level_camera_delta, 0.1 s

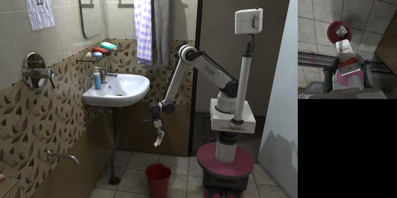R 74 1024 1647, 15 99 3, -17 0 99, 57. Base. Camera 1567, 0 40 92, 100 1 0

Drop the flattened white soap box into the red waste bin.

R491570483501495493495
